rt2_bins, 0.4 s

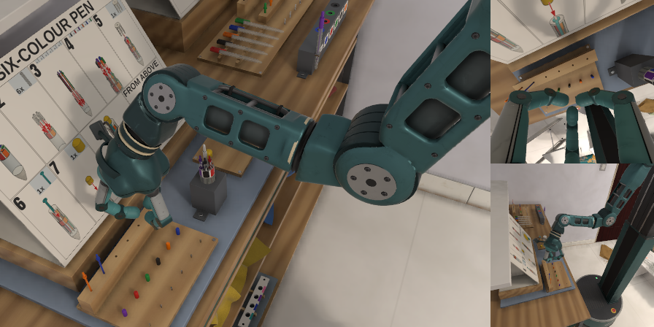R 509 61 130, 0 -1 -100, -77 -64 1, 13, tips 0 -15 137, 13 7 137, -13 8 137. Base. Camera 146 419 760, 32 -61 -73, -89 -46 0

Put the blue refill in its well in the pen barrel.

0 144 173 122 128 128 182 231 128 128 128 128 128 128 128 128 128 128 128 128
